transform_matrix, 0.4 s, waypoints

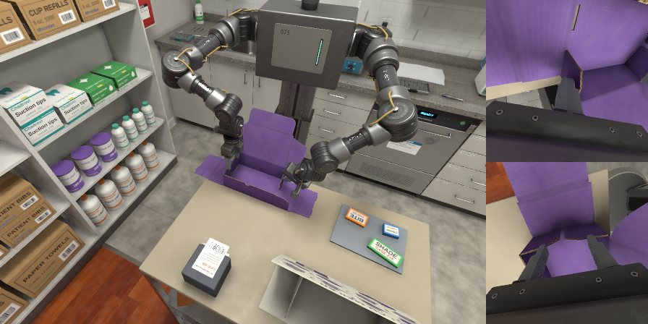R 437 -164 84, -2 0 -100, -99 11 2, 67. L 434 79 60, -40 -42 -81, -9 -86 49, 0. Base. Camera 1163 140 895, -65 -23 -72, -34 94 1
right matrix: -0.111 -0.994 -0.017 0.437 -0.994 0.111 -0.001 -0.164 0.003 0.017 -1.000 0.084; gripper: 0.067
left matrix: 0.914 -0.091 -0.396 0.434 -0.270 -0.864 -0.424 0.079 -0.304 0.495 -0.814 0.060; gripper: 0.000
base: 0.000 0.000 0.000

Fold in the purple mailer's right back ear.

right matrix: -0.108 -0.994 -0.019 0.437 -0.994 0.108 0.002 -0.166 0.000 0.019 -1.000 0.072; gripper: 0.070
left matrix: 0.926 -0.101 -0.364 0.426 -0.208 -0.941 -0.267 0.024 -0.316 0.323 -0.892 0.060
